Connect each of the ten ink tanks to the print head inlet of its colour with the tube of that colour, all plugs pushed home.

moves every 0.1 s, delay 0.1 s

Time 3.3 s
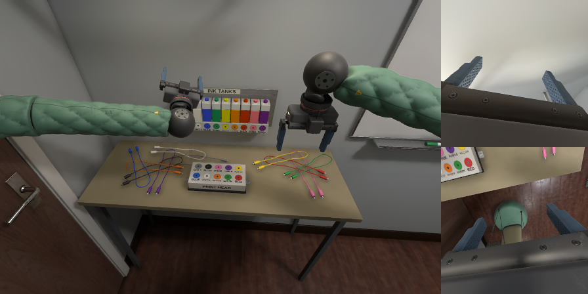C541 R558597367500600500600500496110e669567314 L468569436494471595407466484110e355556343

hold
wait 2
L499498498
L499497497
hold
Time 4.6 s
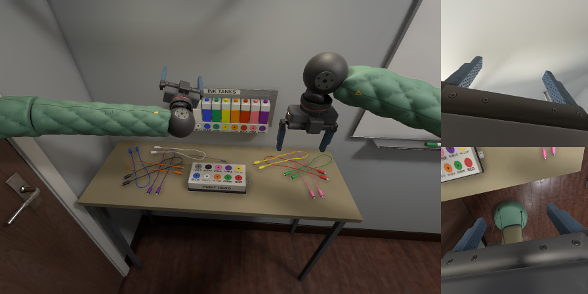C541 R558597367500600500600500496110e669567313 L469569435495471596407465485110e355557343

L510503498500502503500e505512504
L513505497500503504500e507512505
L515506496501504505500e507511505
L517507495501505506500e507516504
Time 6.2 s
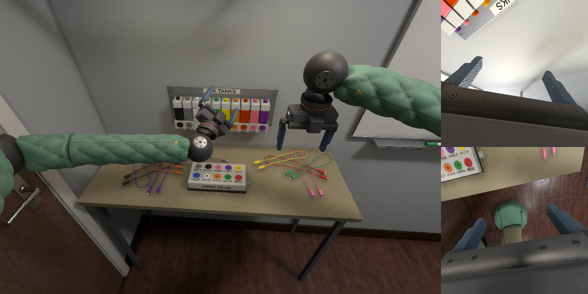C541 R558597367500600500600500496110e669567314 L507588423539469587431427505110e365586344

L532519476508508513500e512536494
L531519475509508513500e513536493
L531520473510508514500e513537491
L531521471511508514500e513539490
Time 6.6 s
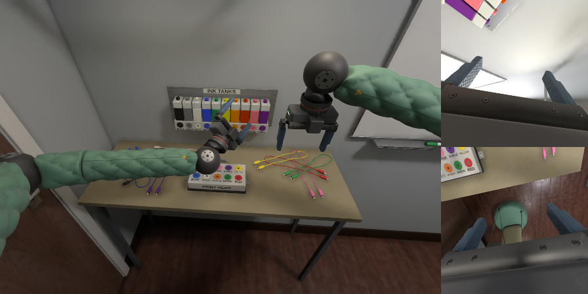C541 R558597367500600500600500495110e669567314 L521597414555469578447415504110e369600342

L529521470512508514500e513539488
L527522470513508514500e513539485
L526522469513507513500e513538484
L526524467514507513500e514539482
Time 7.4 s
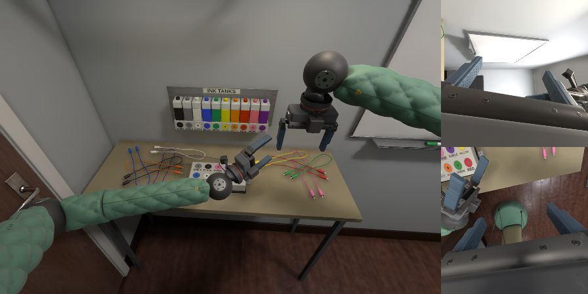C541 R558597367500600500600500496110e669567314 L546619387582473551486405473110e379636326

L517528468516506513500e514537472
L515528468516505513500e514536470
L514528468516505513500e515535469
L513528468517504512500e516534467
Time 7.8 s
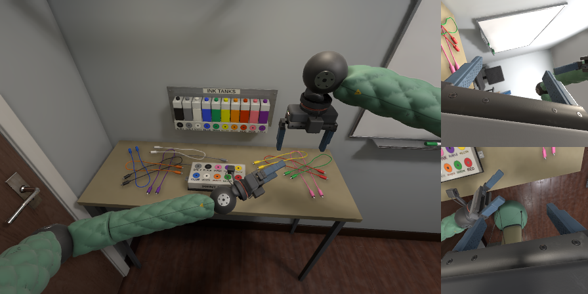C541 R558597367500600500600500496110e668567314 L553632374590479539501413451110e384650313

L511529469516504512500e516533466
L510530469515504513500e516531464
L508531471515504513500e515528464
L507537471516504514500e515527463
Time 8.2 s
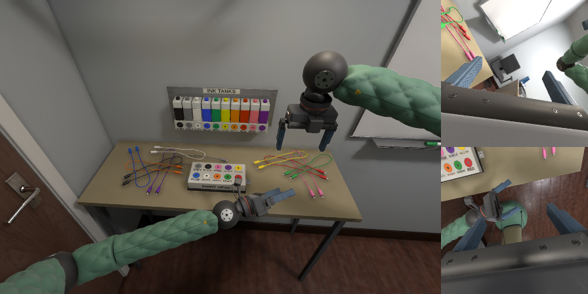C541 R558597367500600500600500496110e668567314 L557644363595488529512427433110e390664296

L505537471516504513500e511519471
L502534474515504512500e510517471
L501534475513504512500e511517469
L500535475512505512500e512516468
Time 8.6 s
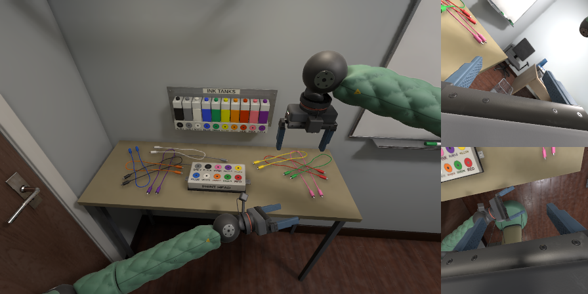C541 R557597368500600500600500495110e668567315 L559661352597501522519447417110e393672282

L499534476512505512500e511514468
L497535476512505512500e511513468
L496534477510504511500e511512468
L495533478509505511500e510510469
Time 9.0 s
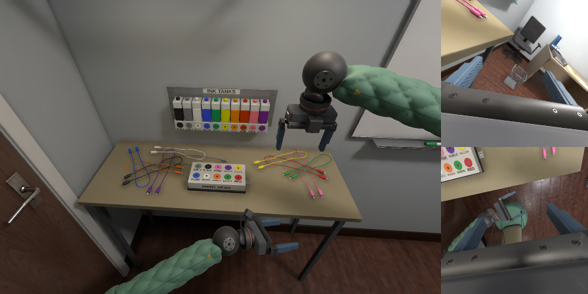C541 R557597368500600500600500496110e668567315 L559677342598515517521466408110e397678267

L494532478509505511500e510509470
L493530479508505510500e510508472
L492529480507505510500e509507473
L492528480507505509500e509506475
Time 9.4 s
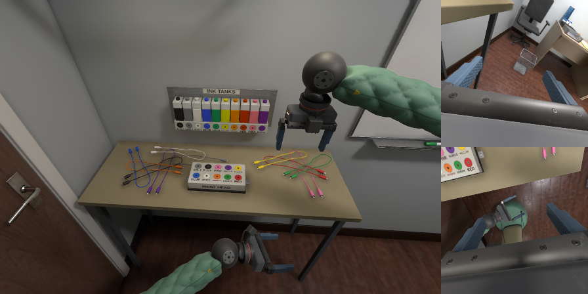C541 R557597368500600500600500496110e668567315 L557691333595527512518481404110e401681253

L492527480506505509500e508505476
L492524481505504508500e508504478
L492521483504504507500e508503480
L492520484504504507500e507502482
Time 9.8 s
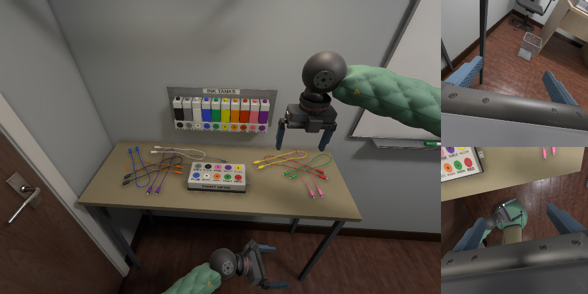C541 R557597368500600500600500496110e668567315 L554701326592537509514490401110e402683245

L492518485503504506500e507502484
L492516486503504505500e506502486
L493513488502503505500e506502488
L494510490502503504500e505501491
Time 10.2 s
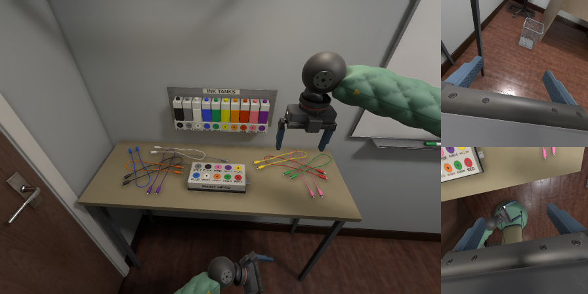C541 R557597368500600500600500496110e668567316 L550710320589546505508496400110e405683235

L495509491502502503500e504501493
L496507493501502503500e504501495
L497504495e504501498
L498502496e502500500
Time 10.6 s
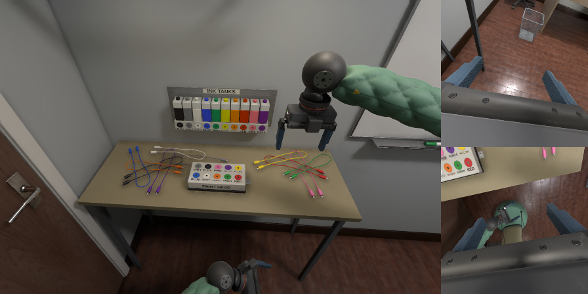C541 R557597368500600500600500496110e668567316 L549714317587550503505499400110e406684232

Le501500502
L499499499
hold
hold
R499497499 L499497499
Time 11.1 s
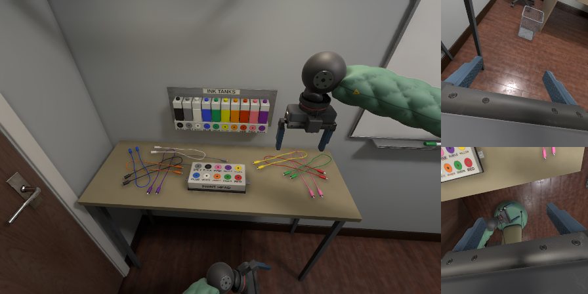C541 R557597368500600500600500496110e668567316 L548715316587550503505499400110e405683231

R499492499e499495501 L499492499e502494503
R499484499e499487501 L499484499e503486503
R498476499e499480501 L499477500e503480503
R498472498e499478501 L499472499e502479504
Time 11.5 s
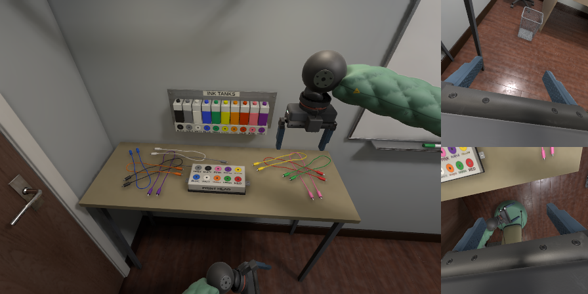C541 R557597368500600500600500495110e668567316 L548714316587550503504499400110e405683231

R499472498e499478501 L500472499e502479504
R499477499e499480500 L499477499e502479504
R499478499e499480500 L499479500e502479504
R499478499e499481501 L499479500e502480504
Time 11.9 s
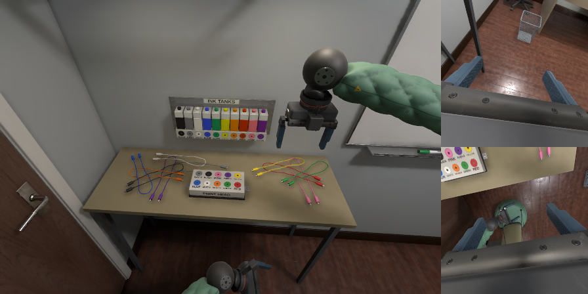C541 R557596368500600500600500496110e668567316 L548713316587550503505498400110e405683231

R499477499e499481501 L500477499e503480503
R498477499e499480501 L499477499e502480503
R498480499e499481500 L499481499e502480503
R498487498e500486499 L499488499e502482504
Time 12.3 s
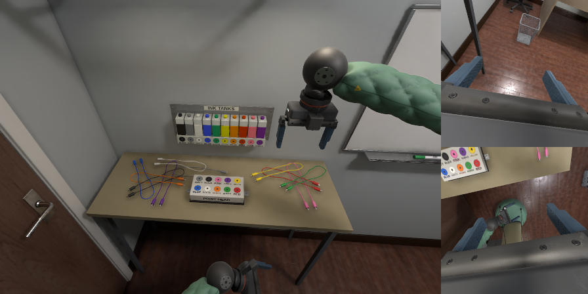C541 R557596368500600500600500496110e668566316 L548713316587550503505499400110e405683231

R499495498 Le503491504
hold
hold
hold
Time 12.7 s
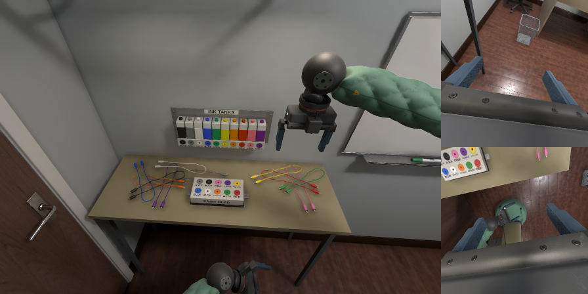C541 R557597368500600500600500495110e668567315 L548715316587550503505499400110e405683231

hold
B502500499
B508502497
B517504495
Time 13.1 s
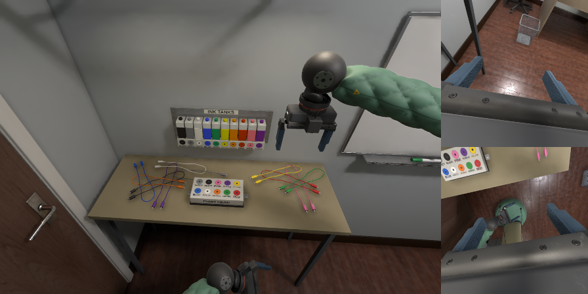C540 R557597368500600500600500496110e668567317 L548714316587550503505499400110e405684232

B524506493
L498499502500500500500 B526506492
B521505493
B512503496
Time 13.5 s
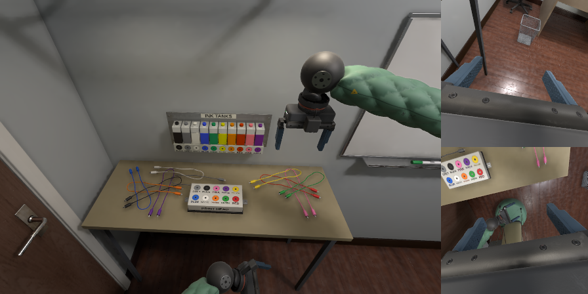C541 R557598368500600499600500495110e668567314 L548715316587550503505498400110e406683230

L501497494
hold
hold
hold
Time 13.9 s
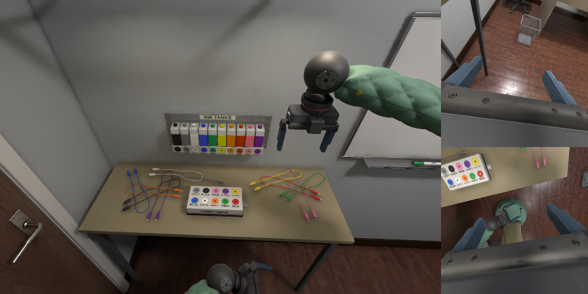C541 R558596367500600500600500496110e668567315 L548714315587550503505499400110e405683231

hold
L498500504
hold
hold
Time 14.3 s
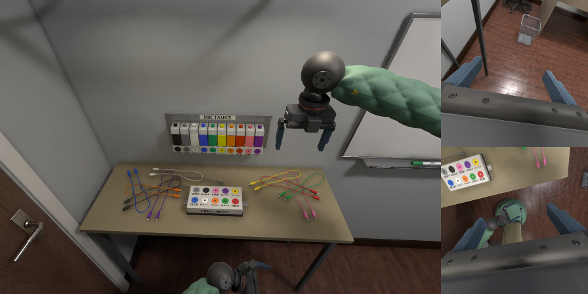C541 R557598368500600499600500495110e668567315 L548715316587550503505499400110e406683231

hold
R499498497 L499498498
R497499499
R495500499499501502500
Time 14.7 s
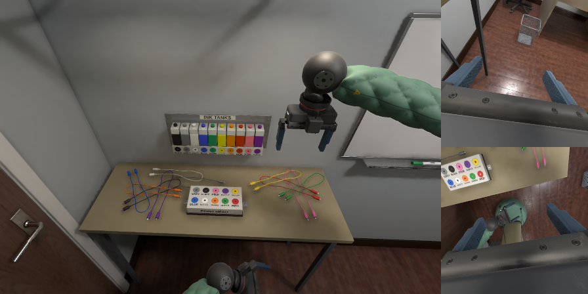C541 R557597368500600500600500496110e668567316 L548714316587550503505499400110e405683231

R492500497498502504500
R490499495497503506500e503502497
R487499492497504508500e502501497
R484498490496505510500e501502497
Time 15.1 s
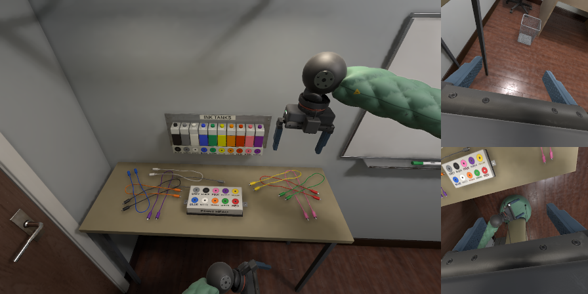C541 R554598366491600496599508491110e669568314 L548714316587550503505499400110e405683231

R481497488494506511500e502503497
R479495488493508513500e502504496
R477494487492509515500e503505494
R474491487490510516500e504505494
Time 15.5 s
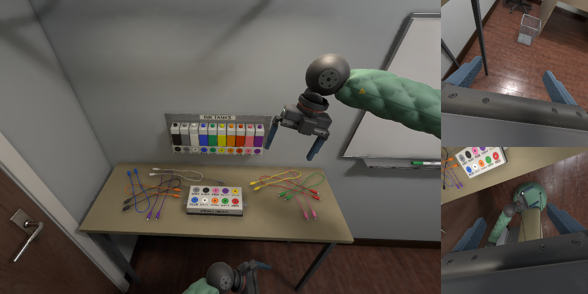C541 R547597362476596490596522481110e669568313 L548714316587550503505499400110e405683231

R472487486488512518500e503504494
R472484486487514519500e504505492
R472479487485515519500e506506491
R471474488482516520500e505506492
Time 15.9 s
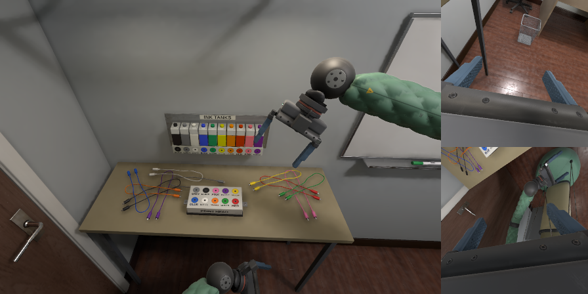C541 R534590356445581479579542455110e672570309 L548714316587550503505499400110e405683231

R472471491480517521500e505506491
R474467495478519521500e507507489
R477461499475520522500e506506489
R480458504473521522500e506507489
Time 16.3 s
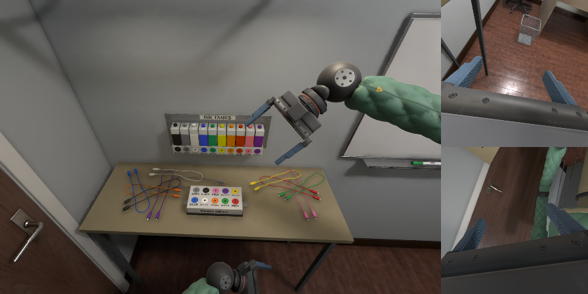C541 R524579354421557476553543427110e674571306 L548714316587550503505499400110e405683231

R485457510471522522500e506507488
R490456516469522522500e506507488
R496456523467522523500e507506487
R502459529465522523500e507507487
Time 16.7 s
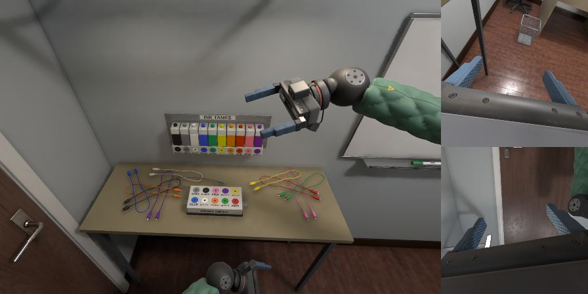C541 R519559361402516490512510401110e677573300 L548714316587550503505499400110e405683231

R509463535462523522500e506507487
R515469539461523522500e505508487
R521475543460522522500e506507487
R527484545460522522500e506507487
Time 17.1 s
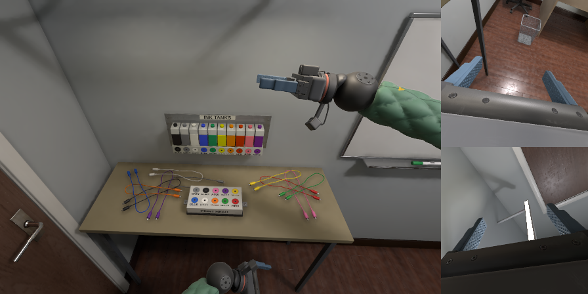C541 R526546378403488523485454412110e680574295 L548714316587550503505499400110e405683231

R532494545459522522500e505507487
R535504543459522522500e505506487
R538512540459521521500e504506488
R538522535459521521500e504505489
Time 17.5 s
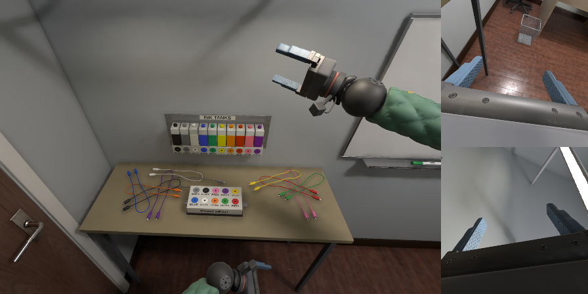C541 R541547397421485560487409460110e682575289 L548715316587550503505499400110e405683231

R535530528459520520500e504503491
R532534520460519519500e503504492
R527538511462517517500e502502494
R522540503463516515500e502501495
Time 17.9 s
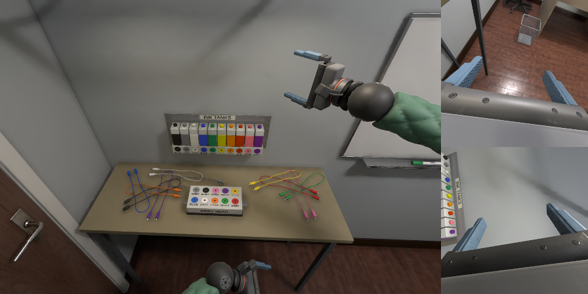C541 R555562407442508581512402518110e684576285 L548714316587550503505499400110e405683231

R517541495465514513500e502500496
R513540489467513511500e502499497
R510538484468512509500e502500498
R508535479470510508500e500501498
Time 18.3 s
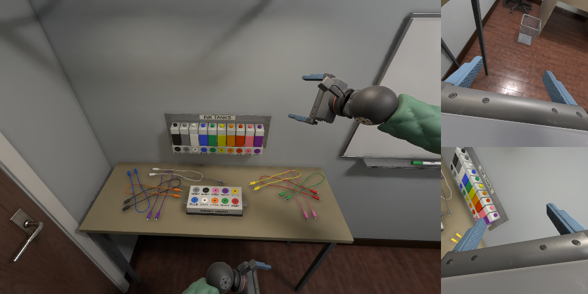C541 R562580403454540579535426558110e685576283 L548714316587550503505499400110e405683232

R506534475471509507500e500501498
R505531473472509505500e500502499
R503527471474508504500
R502524470476507503500
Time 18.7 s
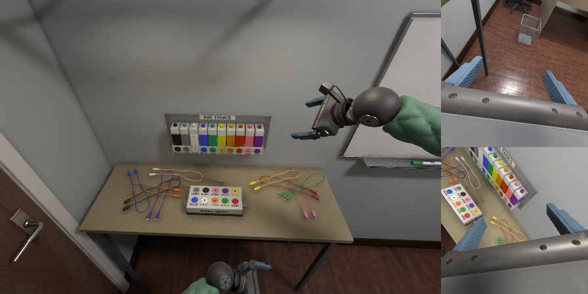C541 R565594392459565563549458576110e685576282 L548715316587550503505499400110e405683232

R502521471478506502500
R501517471479506502500
R500513473482505501500
R500511475484504501500
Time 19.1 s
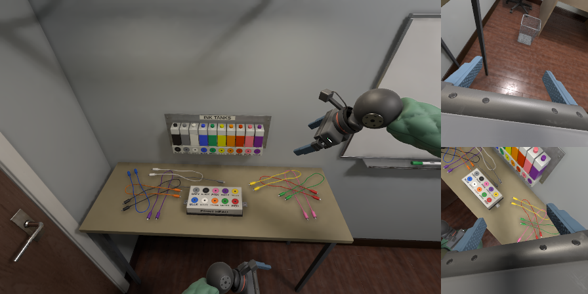C541 R566602381461581545557483580110e686575281 L548715316587550503505499400110e405683232

R500509478486503500500
R500506481489502500500
R500504484491501500500e499504500
R500502487493501500500
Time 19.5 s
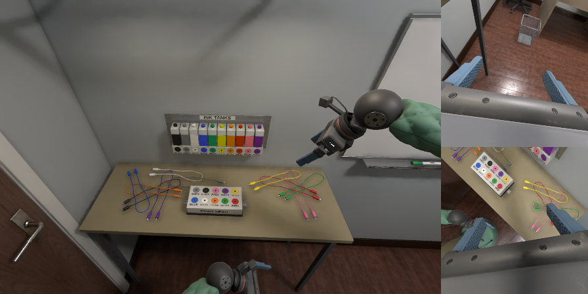C541 R566605374462586533560496580110e686575281 L548715316587550503505499400110e405683232

R499501491495501499500
R499500495
R499500498499500500500
hold
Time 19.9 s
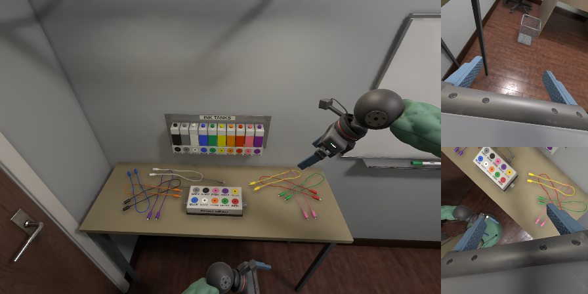C541 R567606371463588528561501579110e686576280 L548715316587550503505499400110e405683232

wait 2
R498498498
R495498500500500500460
R489497506500501500460
R481501512500505500460 L495499500
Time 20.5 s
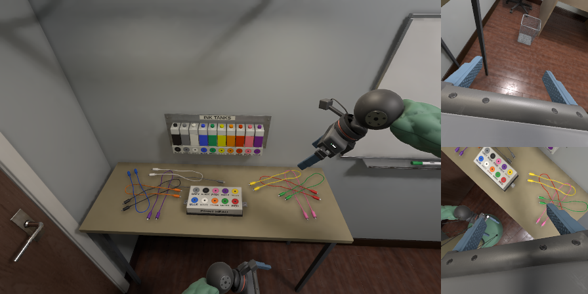C541 R566606371462588528561501579109e685577283 L548715317587550503505499400110e405683232

R475510517501512499460 L485499501
R471518520501518499460 L473499502500498500500
R469522522500523500466 L462499502500493500500
R469524522500525500500 L456499503500490500500
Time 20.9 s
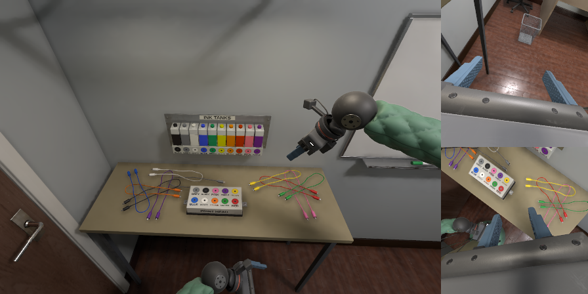C541 R555612379469589535575501566028e676585297 L540715317586550505507499400110e397681228

R469526521501526500500 L451499504501488500500e475488469
R471526521501525500500 L448499505501486500500
R471527522500526500500 L445499504500485500500
R472527521500525499500 L447499505500486499500
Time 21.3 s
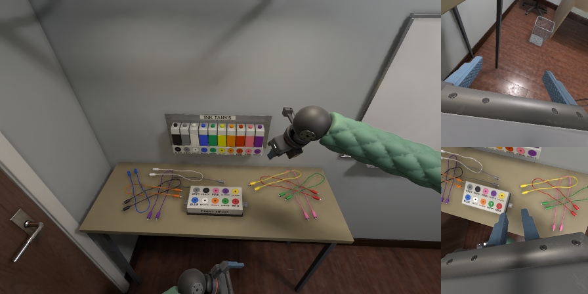C541 R544623389483588544594501534025e662598313 L520715319584550521525499403110e386674214

R471529521500526499500e456527535 L446500506500486500500
R471528521501526500500 L446499506501486500500
R471528520501526500500 L445499505501485500500
R472529519500525499500 L444500505501485500500
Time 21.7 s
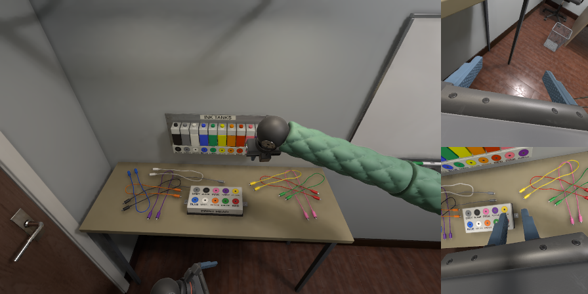C541 R532636398501589546600501496025e643609326 L497714322578550538545499410110e377666200

R472529518500525499500 L446500505500486500500
R472529519500526500500 L445500505500486500500
R473529519500526500500e448523518 L445499505500485500500
R474531518500525500500e448520516 L447499504501486501500
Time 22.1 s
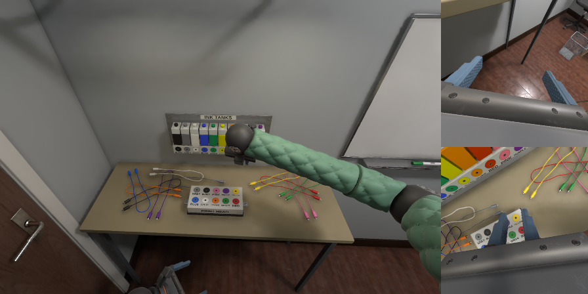C541 R521649407518589542591500460025e622621335 L474715324568550553562499422110e373658188

R475530517501525500500e448520513 L453499504501487501500
R476531516501525500500e446521510 L458499503500488500500
R476532516500525500500e445520508 L466499502500490500500
R476533516500525500500e445518506 L474499502501493501500
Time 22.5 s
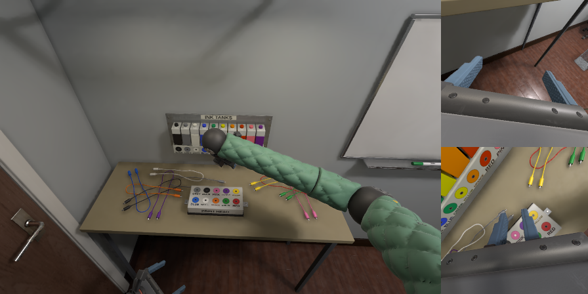C541 R510663415533589532570500429025e600629339 L454715326557550565575499434110e373653179

R476533516501525500500e444516505 L482499502501495501500
R479533514501524500500e447513502 L490499500500497500500
R483532512500522501500e452510500 L497499499
R486529510500520501500e457508500
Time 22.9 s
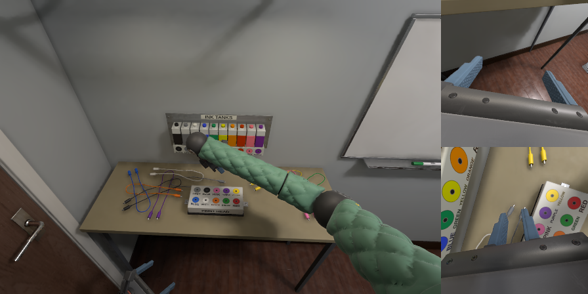C541 R500677421543589518540500408025e579635340 L448715327553550568579500439110e374652176

R491524506501516501500e467506499
R496520503501512500500 L501498499
R500513502500508500500
R501508500500505501500 L501499499
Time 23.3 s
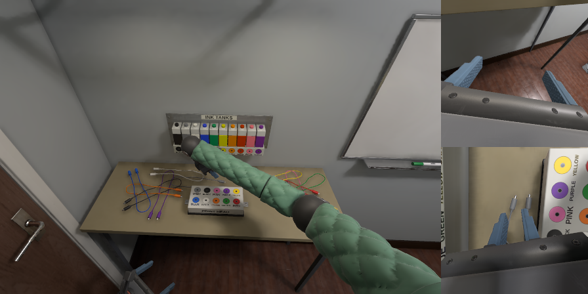C541 R496688424545589509519500402025e569638339 L448715327553550569579500439110e374652176

hold
hold
hold
hold
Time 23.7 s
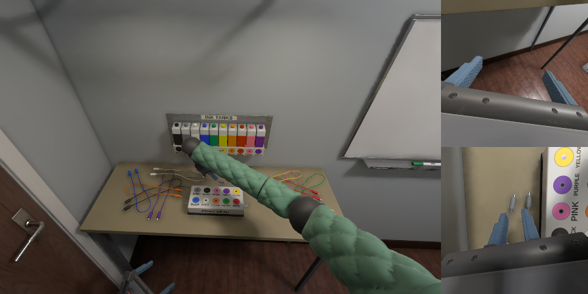C541 R496690424545589507516500401025e568638338 L448715327553550569579500439110e374652176

hold
hold
R502497499 L502499500
hold
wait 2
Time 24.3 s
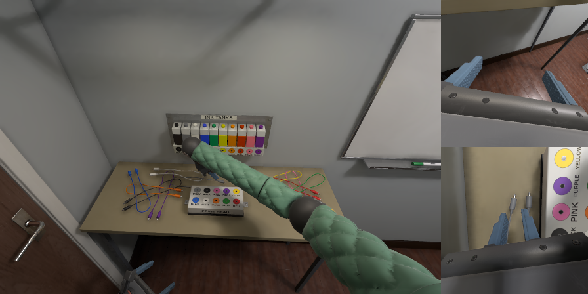C541 R497689424545589507516500401025e569638338 L448715327553550569579500439110e375652176

R505503500500503499500
R510508502500506499500
R512513503500508499500
R511515502501508498500
R509517501501507498500
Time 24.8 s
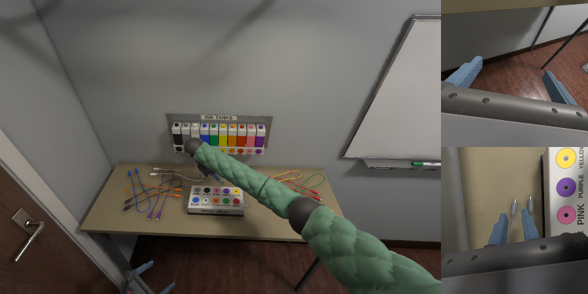C541 R500694426547588503507500400025e567639338 L448715327553550569579500439110e375652176

R507515500500506499500
R505511500
R504508500
R502505499
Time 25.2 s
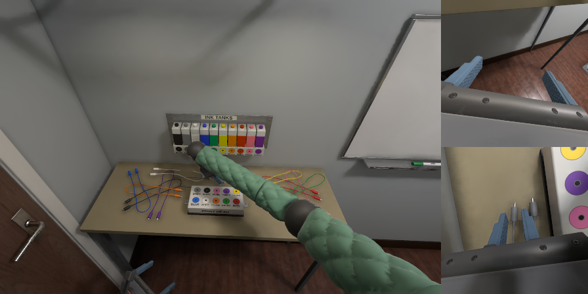C541 R503700426548588500500500400025e565640336 L448715327553550569579500439110e375652176

R502502499
R501500499
R501499499
R501499499501500500474
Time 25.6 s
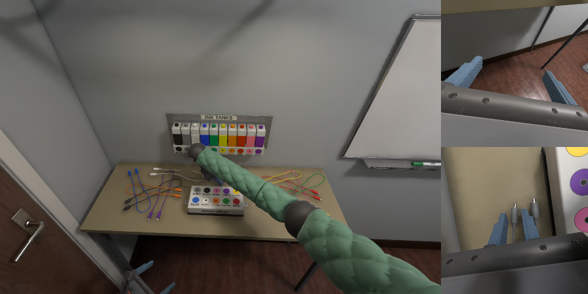C541 R503702426548588500500500400025e565641336 L448715327553550569579500439110e375652176

hold
hold
hold
hold
